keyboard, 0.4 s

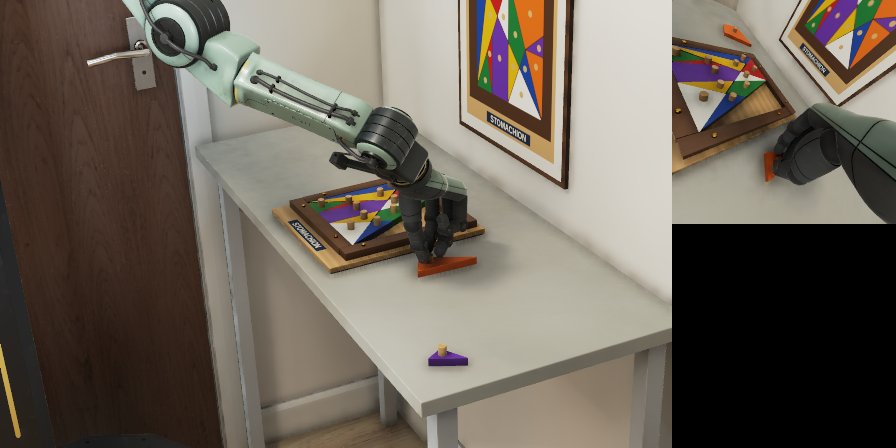R 96 796 1562, 0 100 0, 61 0 79, 9, tips 20 43 149, 31 71 150, 8 71 150, -14 48 80. Base. Camera 834, -3 43 90, 100 6 0

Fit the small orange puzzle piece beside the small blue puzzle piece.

> a1 f7 w1 x9 thumb 0 2 -2 index 0 -1 -1 middle 0 -2 -1
